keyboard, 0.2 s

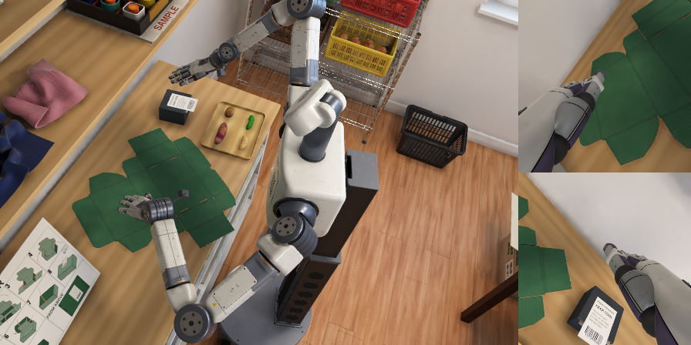R -43 1255 1330, 0 100 0, -100 0 9, 28, tips 55 104 74, 26 141 101, 4 153 102, -18 145 97, -39 120 88. L -157 1348 790, 6 100 -2, 67 -5 -74, 28, tips 56 -104 74, 26 -141 101, 4 -154 102, -17 -145 98, -40 -121 88. Base. Camera 2366, 12 79 60, 99 -15 0

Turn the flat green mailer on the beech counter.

L> d46 f24 s18 i1 e8 j1
